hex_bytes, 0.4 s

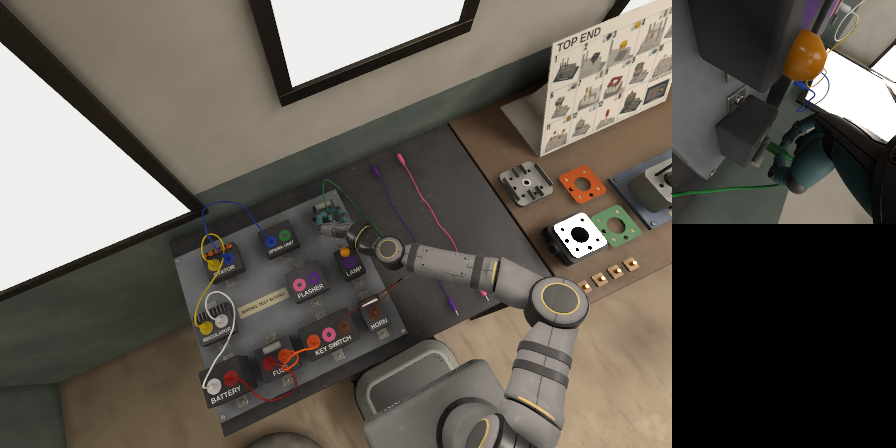R -78 821 359, -25 33 91, -97 -5 -25, 1, tips 15 29 90, 17 48 92, 6 38 54. Base. Camera 901, -6 93 36, 100 6 0

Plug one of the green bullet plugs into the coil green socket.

8837F4824800800800FFC80F8747A282379B78D800800800800800800
